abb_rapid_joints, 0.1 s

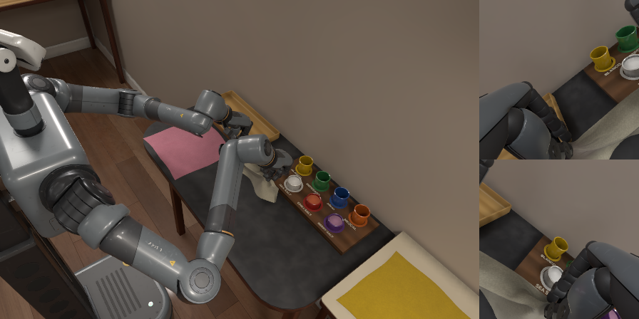R joints 30 59 -25 117 45 -79 44, 604 -255 124, 0 1 -100, 100 2 0, 0, tips 17 27 123, 23 43 122, 6 44 123, -14 43 56. L joints 59 15 -53 94 23 -96 69, 601 -79 126, 1 -1 -100, -100 -1 -1, 0, tips 17 -30 123, 23 -45 123, 6 -43 123, -14 -43 57. Torso joints 597. Base. Camera 78 -755 965, 42 53 -74, 82 -58 4
T_ROB_R: MoveAbsJ [29.9,59.1,-24.8,116.7,44.5,-79.1,44.0], vmax, fine, tool0;
T_ROB_R: g_MoveTo 0.0;
T_ROB_R: Set_thumb [17.4,27.5,123.3];
T_ROB_R: Set_index [23.1,42.9,122.1];
T_ROB_R: Set_middle [5.6,43.6,122.9];
T_ROB_R: Set_ring [-13.6,42.7,56.2];
T_ROB_L: MoveAbsJ [59.0,15.2,-52.6,94.0,23.0,-96.3,68.8], vmax, fine, tool0;
T_ROB_L: g_MoveTo 0.0;
T_ROB_L: Set_thumb [17.0,-29.5,122.9];
T_ROB_L: Set_index [23.3,-44.8,123.0];
T_ROB_L: Set_middle [5.6,-42.9,122.6];
T_ROB_L: Set_ring [-13.5,-42.5,56.5];
Set_torso [597.3];
Set_base [0.0,0.0,0.0];

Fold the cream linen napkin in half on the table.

T_ROB_R: MoveAbsJ [22.7,61.9,-23.7,122.8,42.4,-76.9,46.8], vmax, fine, tool0;
T_ROB_R: Set_thumb [18.4,38.1,120.9];
T_ROB_R: Set_index [23.2,41.2,121.2];
T_ROB_R: Set_middle [5.6,41.7,121.2];
T_ROB_R: Set_ring [-13.4,42.7,56.1];
T_ROB_L: MoveAbsJ [54.7,15.9,-55.2,99.6,20.0,-98.0,71.7], vmax, fine, tool0;
T_ROB_L: Set_thumb [18.0,-39.2,120.7];
T_ROB_L: Set_index [23.2,-40.3,121.3];
T_ROB_L: Set_middle [5.6,-40.6,121.4];
T_ROB_L: Set_ring [-13.3,-41.7,56.9];
